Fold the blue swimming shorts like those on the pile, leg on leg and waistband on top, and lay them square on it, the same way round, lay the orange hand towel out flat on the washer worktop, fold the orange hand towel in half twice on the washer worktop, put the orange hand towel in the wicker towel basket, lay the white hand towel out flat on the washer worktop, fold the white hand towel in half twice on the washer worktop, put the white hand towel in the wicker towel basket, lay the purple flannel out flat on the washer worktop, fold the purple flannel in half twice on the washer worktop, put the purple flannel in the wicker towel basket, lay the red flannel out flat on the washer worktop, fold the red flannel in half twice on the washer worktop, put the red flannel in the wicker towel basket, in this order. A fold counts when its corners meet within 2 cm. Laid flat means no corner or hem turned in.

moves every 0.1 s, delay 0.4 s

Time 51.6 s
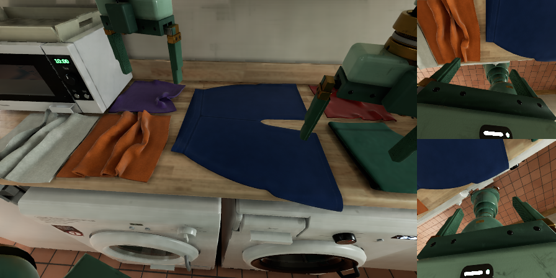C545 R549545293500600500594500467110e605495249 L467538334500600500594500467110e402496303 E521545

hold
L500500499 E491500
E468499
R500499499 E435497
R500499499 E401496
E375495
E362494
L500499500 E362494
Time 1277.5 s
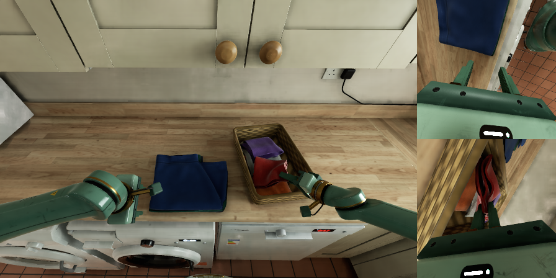C546 R565637340453551572433427508009e626570251 L445624306499593537502537407057e378576261 E500546

R503505497500500492500e502490511
R503504497499500492500e501492510
R503503497499500493500e501494507
R502503497499500494500
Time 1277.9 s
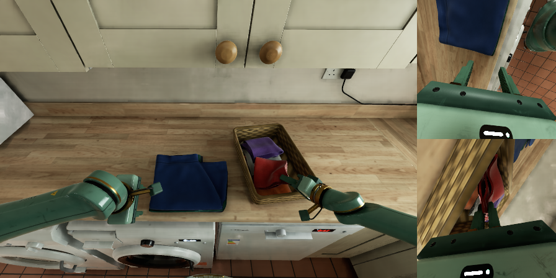C546 R567639339458554573427432508009e626570251 L445624306499593537502537407057e378576261 E500546

R501502499500500495500
R501501499
R500501499500500498500
hold
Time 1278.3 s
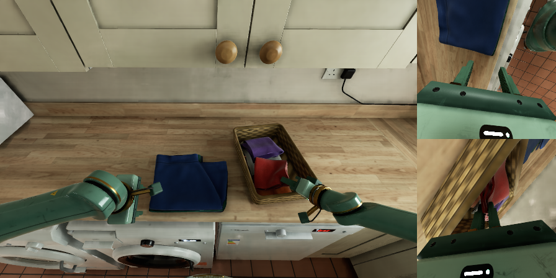C546 R568641338464558573421440508009e626567254 L445624306499593537502537407057e378576261 E500546

hold
hold
hold
R499498500500500500510
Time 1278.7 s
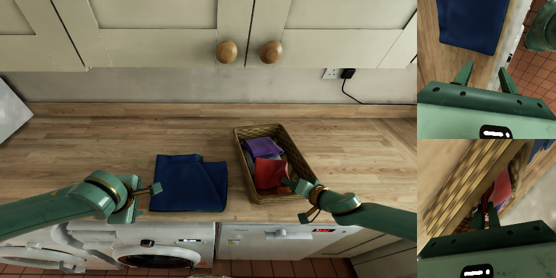C546 R568642337465559573419442508009e626567255 L445624306499593537502537407057e378576261 E500546

R497497500500500500521
R495496500
R495495500
R497495499
R499495497500500500503
R501495496
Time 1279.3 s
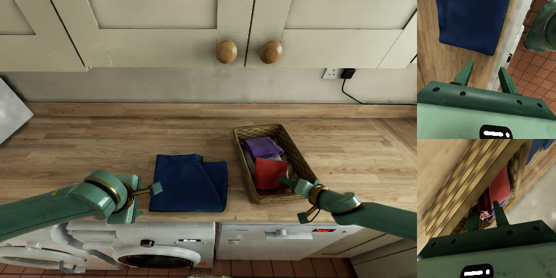C546 R567641337465559573419442508030e626566255 L445624306499593537502537407057e378576261 E500546

R503495495
R504495494
R504494494
R503495495
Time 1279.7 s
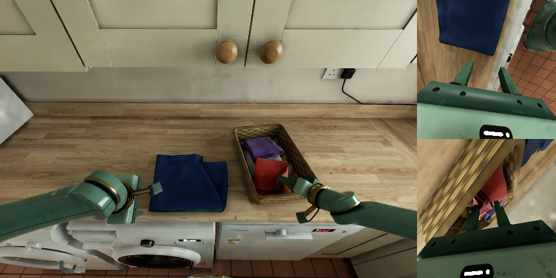C546 R566639337465559573419442508033e627565255 L445624306499593537502537407057e378576261 E500546

R503495495
R503495495
R503495495
R502494495
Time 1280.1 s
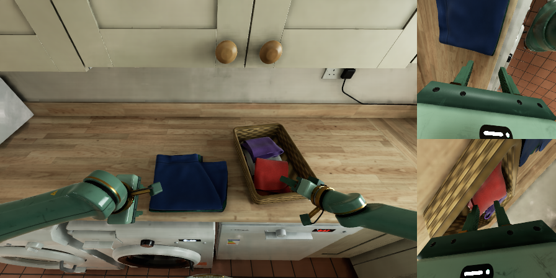C546 R568637334465559573419442508033e628563253 L445624306499593537502537407057e378576261 E500546

R502494496
R503495496
R503495495
R502495496
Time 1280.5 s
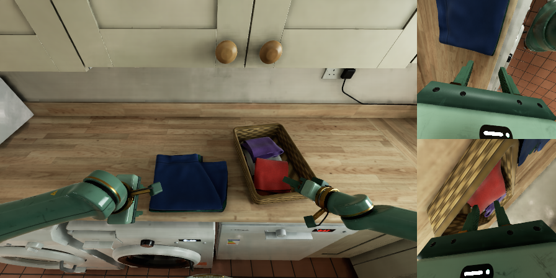C546 R569635332465559573419442508033e630561251 L445624306499593537502537407057e378576261 E500546

R502496497
R501497497
R501497498
hold
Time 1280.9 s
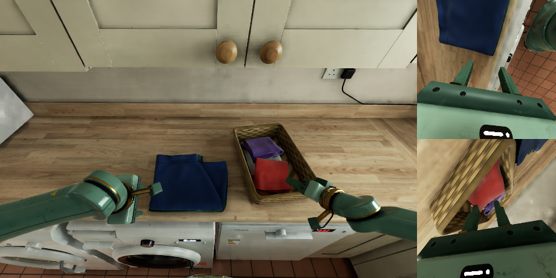C546 R570632330465559573419442508033e631558249 L445624306499593537502537407057e378576261 E500546

hold
hold
R499496503498503501503
R498492506496506501507
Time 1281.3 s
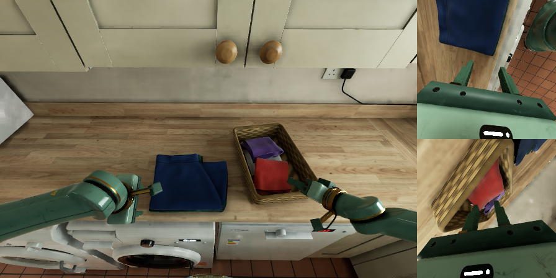C546 R571631330465559573419442508033e631557249 L445624306499593537502537407057e378576261 E500546

R497489509494508501500
R496488510493509502504
R496489510493509502500
R497491509492509502500
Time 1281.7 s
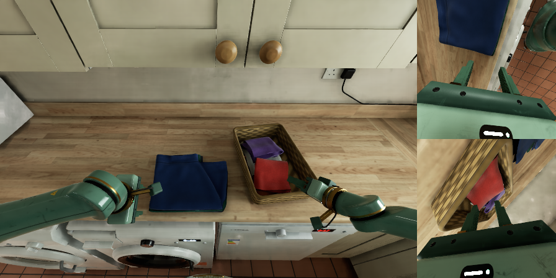C546 R570630331468561573420442514040e631557250 L445624306499593537502537407057e378576261 E500546

R497493508492509503500
R497494508492509504504
R497495508492510504500
R497495508492510504500
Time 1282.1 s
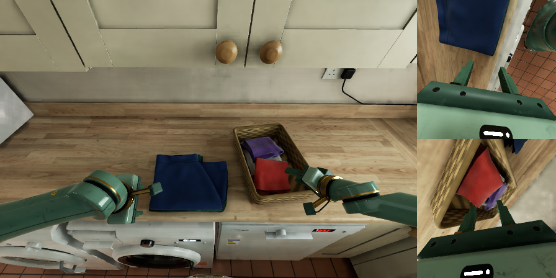C546 R569625335476568569425442530044e630556255 L445624306499593537502537407057e378576261 E500546

R498496508492509504500
R498496508492509504504
R498497507492509504500
R497497506492509504500
